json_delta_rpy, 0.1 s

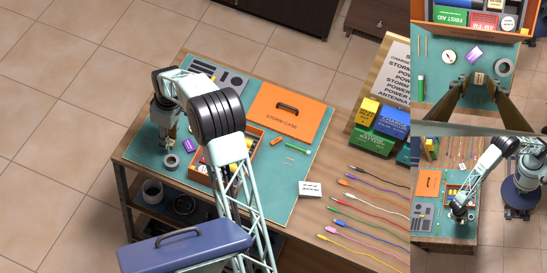R 748 437 858, 0 0 -100, -97 25 0, 50. Base. Camera -346 174 2612, 54 6 -84, 18 -98 4

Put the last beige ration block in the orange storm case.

{"arm": {"grip": 0.12}}
